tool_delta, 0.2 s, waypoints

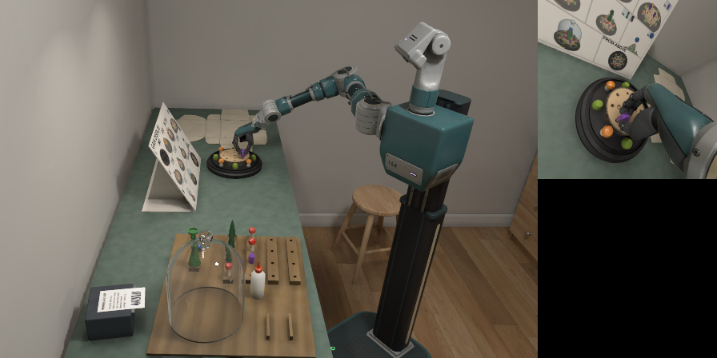R -59 875 1802, -1 100 3, -95 -2 31, 11, tips 15 33 124, 24 57 125, 7 61 125, -10 42 57, -22 42 52. Base. Camera 965, 3 49 87, 100 -6 0

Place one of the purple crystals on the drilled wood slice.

R500500507500500500489t499507498i499497499m500496498r500500500l501499500 B500500500
